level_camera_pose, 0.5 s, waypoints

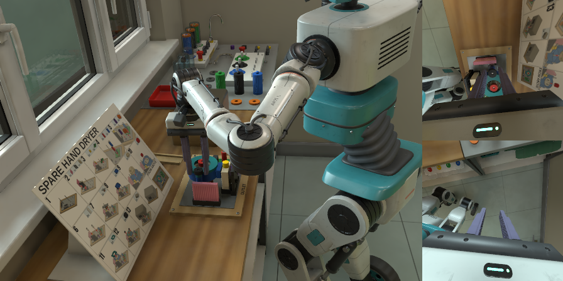R 402 553 1599, 0 100 0, 50 0 87, 40. L -86 652 986, 1 100 0, -99 1 12, 34. Base. Camera 764, -4 50 87, 100 8 0
R601638650500600500550500587040 L479663497501600500401501512034 B500500500

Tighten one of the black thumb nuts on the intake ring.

L479663497501600500401501511017
